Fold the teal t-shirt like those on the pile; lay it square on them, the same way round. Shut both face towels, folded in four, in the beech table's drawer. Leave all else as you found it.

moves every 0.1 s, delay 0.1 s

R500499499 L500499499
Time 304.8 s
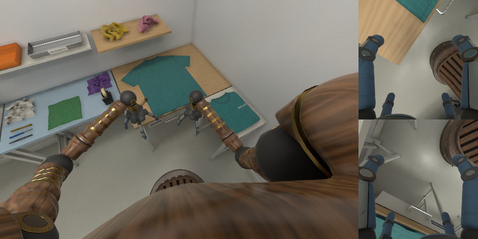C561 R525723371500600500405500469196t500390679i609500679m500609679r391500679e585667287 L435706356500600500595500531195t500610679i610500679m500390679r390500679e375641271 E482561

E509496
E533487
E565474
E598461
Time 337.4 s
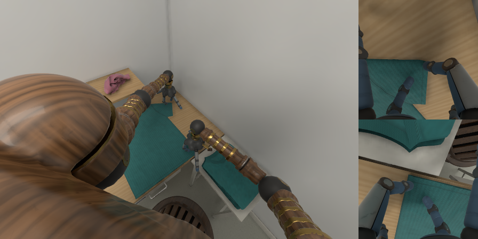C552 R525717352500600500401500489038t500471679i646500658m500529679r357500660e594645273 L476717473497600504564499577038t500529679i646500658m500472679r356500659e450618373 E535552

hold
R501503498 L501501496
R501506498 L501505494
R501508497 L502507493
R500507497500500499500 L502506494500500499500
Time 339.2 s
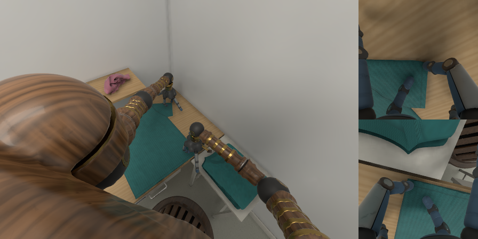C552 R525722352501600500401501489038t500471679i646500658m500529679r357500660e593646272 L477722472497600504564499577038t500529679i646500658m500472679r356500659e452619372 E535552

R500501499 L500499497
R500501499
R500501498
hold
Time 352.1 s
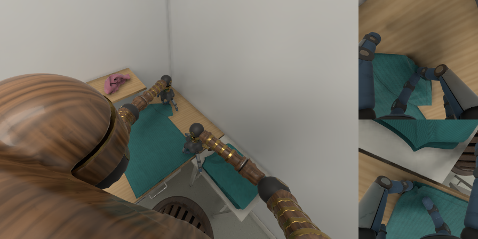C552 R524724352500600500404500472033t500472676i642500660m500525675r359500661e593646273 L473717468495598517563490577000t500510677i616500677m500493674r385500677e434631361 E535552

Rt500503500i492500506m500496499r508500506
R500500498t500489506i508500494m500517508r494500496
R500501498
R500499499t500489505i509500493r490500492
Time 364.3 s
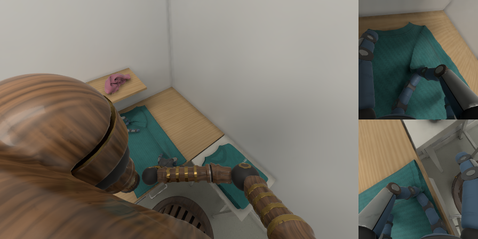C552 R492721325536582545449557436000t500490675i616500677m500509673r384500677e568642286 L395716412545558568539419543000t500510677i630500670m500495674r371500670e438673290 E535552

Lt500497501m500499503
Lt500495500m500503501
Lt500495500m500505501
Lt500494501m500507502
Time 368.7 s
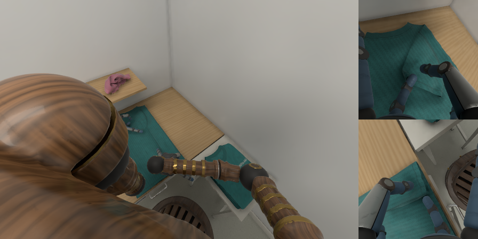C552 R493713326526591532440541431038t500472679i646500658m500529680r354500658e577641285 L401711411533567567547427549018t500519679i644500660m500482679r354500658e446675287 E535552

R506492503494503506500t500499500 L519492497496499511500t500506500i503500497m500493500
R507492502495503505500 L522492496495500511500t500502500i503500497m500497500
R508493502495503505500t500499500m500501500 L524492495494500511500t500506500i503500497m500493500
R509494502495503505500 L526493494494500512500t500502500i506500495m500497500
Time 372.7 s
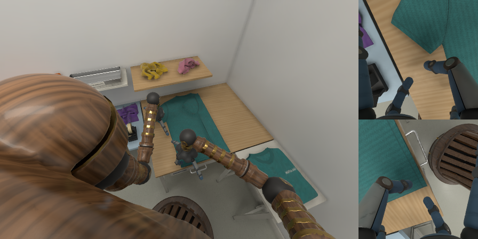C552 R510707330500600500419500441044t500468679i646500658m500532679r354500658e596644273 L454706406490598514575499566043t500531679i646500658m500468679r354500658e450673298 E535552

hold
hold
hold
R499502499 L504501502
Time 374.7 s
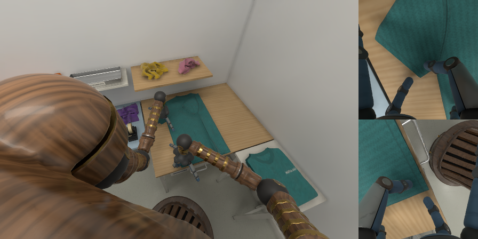C552 R507720331500600500420500440044t500468679i646500658m500532679r354500658e592647272 L462720421490599509568500573043t500531679i646500658m500468679r354500658e448669314 E535552

R500507499 L499506506499499499500
R500503499 L499502503500499499500
hold
hold
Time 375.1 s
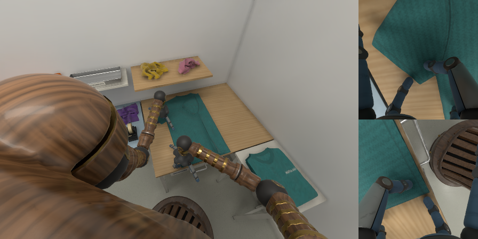C552 R507723331500600500420500440044t500468679i646500658m500532679r354500658e592648271 L461723424491599507567501574043t500531679i646500658m500468679r354500658e447667317 E535552

L500499499
R500500499 L500501499
R500501499 L500502499
R500502499 L500502499
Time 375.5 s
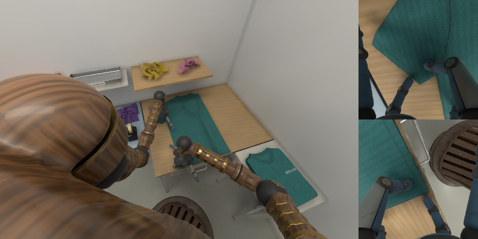C552 R507723331500600500420500440044t500468679i646500658m500532679r354500658e592648271 L461723424492599507567500574043t500531679i646500658m500468679r354500658e447667317 E535552

L500502499
L500503499
R501500499 L499503498t500501501
R501501499
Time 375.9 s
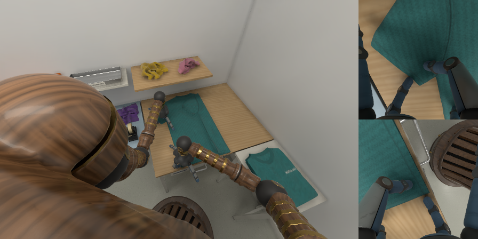C552 R507723331500600500420500440044t500468679i646500658m500532679r354500658e592648271 L461724425492599508567500574043t500530678i646500658m500468678r354500658e447667317 E535552

R500501499
R500501499 L500502499t500502501m500500501
R500502499 Lt500500501m500502501
Rt500504499i499500501m500495498r502500501 Lt500496499i499500501m500506498r501500501
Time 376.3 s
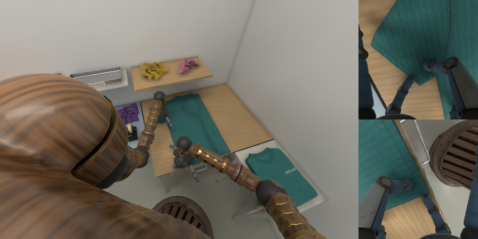C552 R507724331500600500420501440044t500468679i646500658m500531679r354500658e592649271 L461724425492599508567500574042t500530678i646500658m500469679r354500658e447667317 E535552

R501502499t500508497i493500506m500489496r506500505 Lt500490496i495500504m500514493r505500504
Rt500511495m500483493r508500506 Lt500487494i491500507m500518491r509500508
Rt500509496i492500506r508500506 Lt500493497i492500507m500510495
Rt500494503i505500496m500507503r495500496 L500501498t500499500i492500506m500502500r508500506
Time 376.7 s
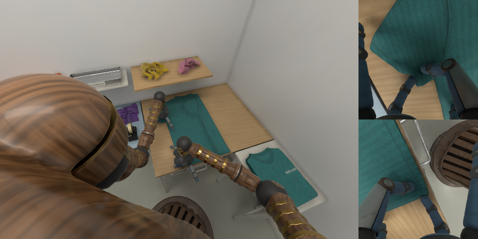C552 R507724331501600500420501440023t500477675i640500662m500520674r360500662e592649271 L461724424492599508567500574017t500520674i639500663m500483672r358500661e447667317 E535552

R500500499t500490505r493500495 Lt500504503i492500506m500495504r508500506
R500501499t500488506 Lt500505503i492500506m500493505r508500506
Rt500490505r498500498 L500502499i494500504m500494504r508500506
Rt500490505m500504502 Lt500503502i499500500m500496502r508500506
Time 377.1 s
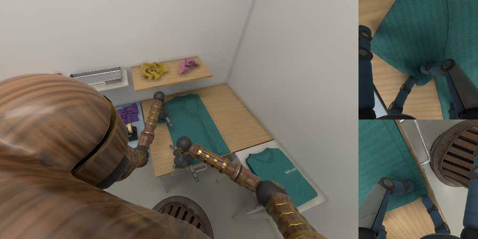C552 R507724331500600501420501440034t500474677i646500658m500527677r354500658e592649271 L461724425493599507567500574022t500521675i631500669m500479675r361500663e447667318 E535552

Rt500490504 L500503499t500504503i505500496m500497502r506500504
Rt500490504m500503502r496500496 Li505500496m500497502r504500503
R501502499t500496502m500500501r496500496 L500504499i504500497m500497502r502500502
Rt500502500i499500501m500497499r496500497 Lt500505503i504500497m500496502r499500500
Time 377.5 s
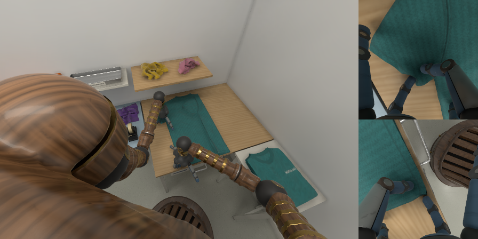C552 R507724332501600501420501440038t500471678i646500658m500529678r358500661e592649272 L461724425493600507567500574023t500521676i633500667m500478677r361500664e447667318 E535552

R502503500499500501500t500507497i496500503m500491496r500500499 L501503499i512500490r493500494
Rt500513494i493500506m500482491r503500502 L501503500t500506504i512500491m500496503r493500493
R501502499t500516491i492500507m500477487r508500506 Lt500507504m501496503
Rt500511494i492500506m500484491r508500506 Lt500507504m501496503r494500494
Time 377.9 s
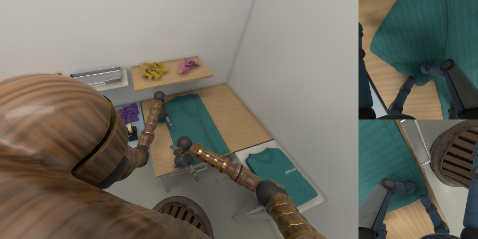C552 R507725332500600500420500440018t500480675i641500662m500517673r359500662e592649271 L461724425492599507567500574025t500521677i644500659m499477677r358500661e447667318 E535552

R500500499t500506498i492500506m500493497r508500506 Lt500508504m502495503r495500495
R500501499t500500502i492500506m500502503r508500505 L501503498t500508504r495500495
R500502499t500499502i492500505m500504503r508500505 Lt500509504m502494503
R500502499t500498502i492500505m500505504r508500505 Lt500509504
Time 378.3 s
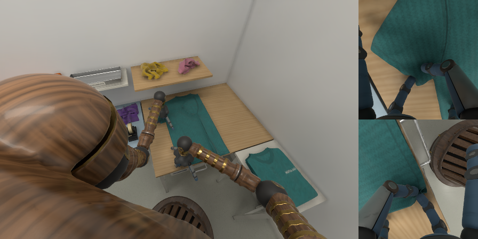C552 R507725332500600500420500440001t500487673i633500669m500508669r369500669e592649271 L461724425492599508567500574028t500523678i646500657m499476678r358500661e447667318 E535552

R500502499t500499503i496500502m500504505r508500505 Lt500509504m502494503
Rt500498504i496500502m500504505r509500505 Lt500509504
Rt500498503m500503504 Lt500504502m501498501r496500497
R500502499t500496503i503500498m500506504r497500498 Lt500498499i499500501m500505498r497500497
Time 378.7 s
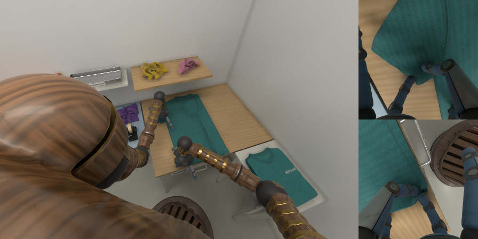C552 R507725332500600500420500440003t500489674i625500673m500511673r378500674e592649271 L461724425492599508567499574031t500525679i646500657m500475679r358500661e447667318 E535552

Rt500491504i514500490m500509504r484500490 L501504499t500494497i495500504m500510495r501500501
Rt500488505i516500489m500512505r479500486 L501503499t500492497i492500507m500512495r507500506
R501502499t500487505i516500488m500513505r484500489 Lt500494498i492500507m500509496
R501501498t500486506i511500492m500514506r488500491 L500502498i492500506r508500507
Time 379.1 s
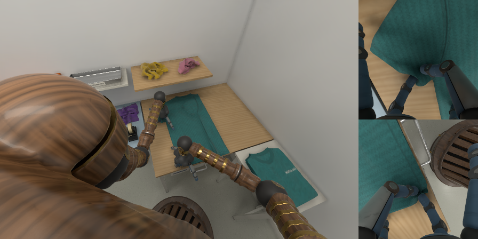C552 R507725332500600500420500440009t500486674i637500664m500514674r364500665e592649271 L462724425492599508567500574014t500518675i641500662m500484675r357500661e447667318 E535552

Rt500486506m500514506r493500494 Li492500506m500501500r510500508
Rt500487506i503500497m500514506r495500496 Lt500502502i493500505m500497502r510500508
Rt500493505m500506504 Lt500501501i494500504m500498501
R501502500t500500501i498500501m500497499r501500501 L500502499t500499500i495500503m500502499
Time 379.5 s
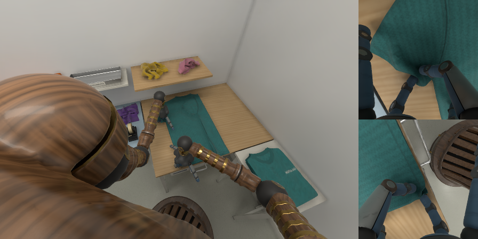C552 R507724332500600500420500440021t500480676i645500658m500520677r355500658e592649271 L462724425493600507567500574011t500517676i632500669m500486675r361500663e447667319 E535552

Rt500507497i494500505m500488494r507500506 Li495500503m500502499r509500506
Rt500511494i492500506m500481490 L500503499t500500501i495500503m500501500r509500507
Rt500511494i492500506m500483490r508500506 L500502499t500499500i496500502m500502499r508500506
Rt500510494i492500506m500486491r508500506 L500502499t500495498m500508496
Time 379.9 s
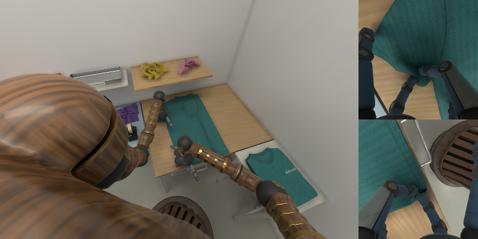C552 R507725332500600500420500440001t500488673i639500663m500508671r360500662e592649271 L462724425493600506567500574009t500515675i626500672m500487674r361500664e447667319 E535552

Rt500507497i492500505m500490494r508500506 L500502499t500493497i497500501m500511494
R501500499t500506497i492500505m500492495r508500505 Lt500495497i496500502r509501506
R501501499t500505498i492500505m500493496r508500505 L501501499t500497499i495500502m500505498r509500507
Rt500504498i493500504m500494497r508500505 Lt500499499i494500503m500502499
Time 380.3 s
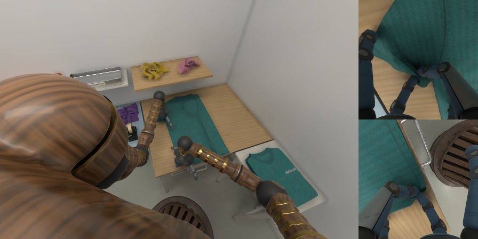C552 R508725332500600500420500440000t500489673i630500669m500508671r370500669e592649271 L462725425494600506567500574001t500512674i622500674m500491672r361500664e447667319 E535552

Rt500502500i494500504m500496499r508500505 Lt500500501i495500502m500501500r508500506
R500502499t500501500i494500504m500498500r509500505 L500502499t500501501m500499501
Rt500502500i495500503m500497499 Lt500499500i499500500m500500501
R501502499t500504498i493500504m500493496r505500502 L500502500t500495497i501500499m500507496
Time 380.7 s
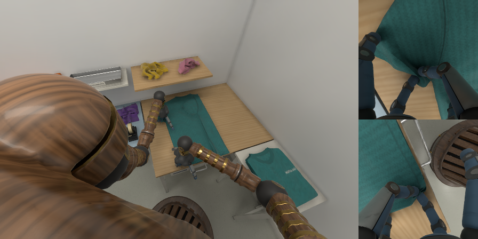C552 R508725332500600500420500440000t500489674i623500673m500508672r379500675e592649271 L462724425493600506567500574003t500513675i616500677m500491673r362499664e447667319 E535552

Rt500507497m500490494r503500501 Lt500492496m500511493
R501502499t500512493m500482488 L501502500t500487492m500518487
R501501499t500515490m500478484 Lt500484490m500522484
Rt500517488i499500500m500475481r501500500 Lt500482488i499500501m500525481r509501506
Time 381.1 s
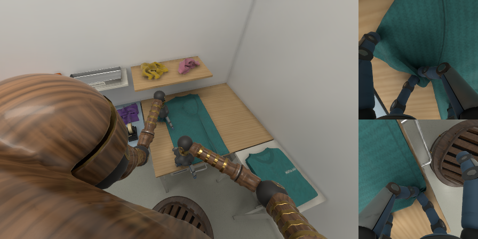C552 R508725332500600500420500440000t500490674i617500677m500509673r383500676e592649271 L462724426494600506567500574000t500511674i617500676m500491673r362499664e447667319 E535552

R502502500m500474481 L501502500m500526480
Ri499500500
Rr501500501 Li499500501r508501506
R501501499 L500501500t500482487
R502501500m500474480 L501501500
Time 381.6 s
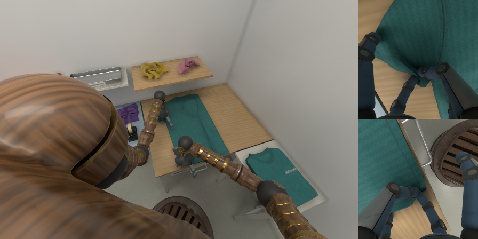C552 R508725332500600500420500440000t500490674i616500677m500508673r384500676e592649271 L462725426494600506567500574000t500511674i616500677m500491673r362499664e447666320 E535552

L501502500i499500500
R501502499 Lr509502506
hold
hold
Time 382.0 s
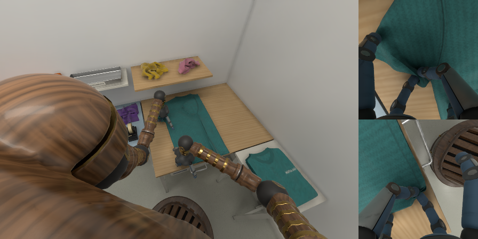C552 R508725332500600500420500440000t500490674i616500677m500508673r384500677e592649271 L463724426494600506567500574000t500511674i615500677m500491673r362498665e447666320 E535552

Lr508502506
hold
hold
R501499499 L502497499504500504500r509502506
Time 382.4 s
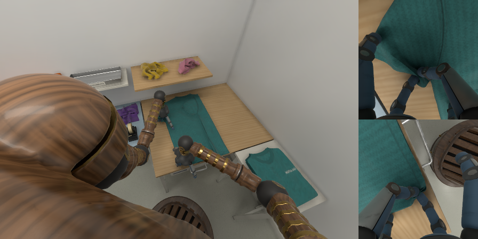C552 R508725332500600500420500440000t500490674i616500677m500508673r384500677e592649271 L462724426494600506567500574000t500511674i615500677m500491673r362498665e447666320 E535552

R501496498 L503491498506501505500
R501494498 L504488498507501506500
R501493498 L505487498507501506500r508501505
R502493498 L506486498507502506500r508501505
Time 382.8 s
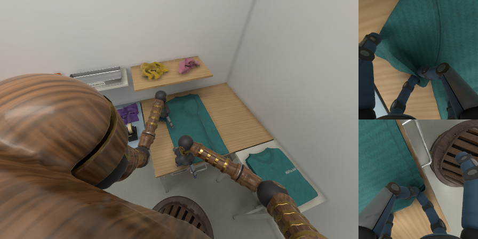C552 R508723332500600500420500440000t500490674i616500677m500508673r385500677e593648270 L463721426490599511569499573000t500511674i615500677m500491673r368499668e448668317 E535552

R502492498 L506486498506502505500t500484489m500524482r508500505
R502492499500502501500 L508486499504503503500t500489493i497500501m500517489r508500504
R503493499499503502500 L509486500502505502500t500495497i496500502m500509495r507500503
R504493499499503502500 L510486501501506501500t500496498i498500501m500508496r504500502
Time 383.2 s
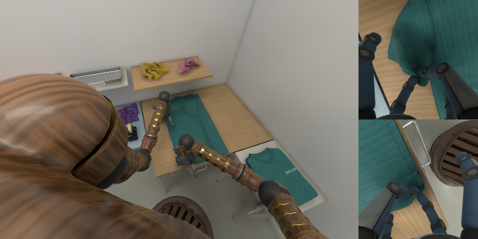C552 R509720332499600500419499441000t500490674i616500677m500508673r385500677e594648270 L466716426485597519571497570000t500511674i615500677m500491673r377500674e450669313 E535552

R504492499499503502500 L511486501501505500500t500495497i501500500r504500502
R504492500499504502500 L513486501501505501500r504500502
R506492500499504503500 L514486501501506501500t500494497i502500499m500509495r503500501
R507492500499504503500 L515486502501506500500
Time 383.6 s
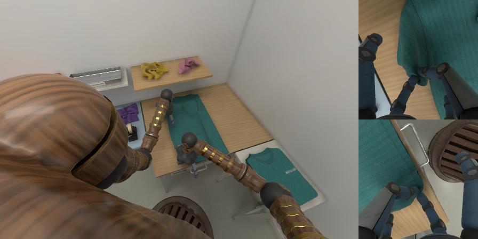C552 R511717332496600498416496445000t500490674i616500677m500508673r385500677e596648269 L471710427485596522577497564001t500512675i614500678m500491674r383500677e450669315 E535552

R507492500499504503500 L516487503501506500500r501500500
R508492500498504503500 L517488503500506501500t500493496
R509492501498504503500 L517489503500507501500i501500500e498495513
R510492502498505503500 L517490504500507500500e498495512
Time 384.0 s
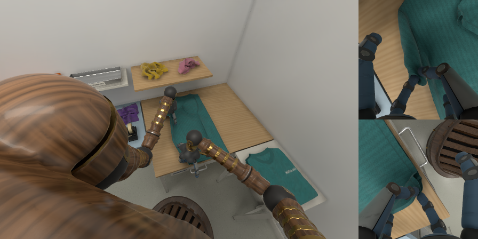C552 R514714332491600497414491451000t500490674i616500677m500508673r385500677e598649266 L478704429486596524583498556001t500512676i615500677m500491674r385500677e451667318 E535552

R511491502498506504500 L517490505500507500500e500494512
R513491502498506504500 L519491504500508500500e501493513
R516491502498506504500 L519491504500508500500
R516491503498506504500 L520491505500508500500
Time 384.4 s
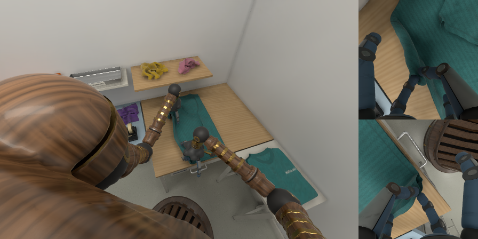C552 R518710334485599495410484458000t500490674i616500677m500508673r385500677e601650263 L486701431488596526589498546001t500512676i616500677m500491674r385500677e451665323 E535552

R516492503497506504500 L521492505500508500500
R517493503497506504500 L521494505500508501500
R517495504498505504500 L521495505500508501500
R516498503498505503500 L521497505500507500500
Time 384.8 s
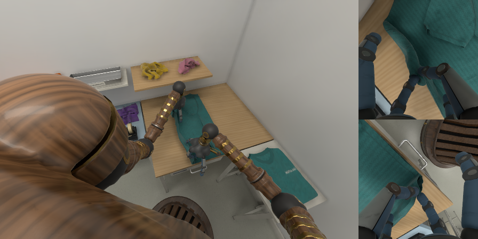C552 R525707335478597493408477468000t500490674i616500677m500508673r385500677e604650259 L495698434490596527594500535001t500512676i616500677m500491674r385500677e452662328 E535552

R515499502499505503500 L520498505500507500500
R514500502499504503500 L520500505500507501500
R514502503499504503500 L520501505500507501500
R514503503499504504500 L520502505500507501500e504492514
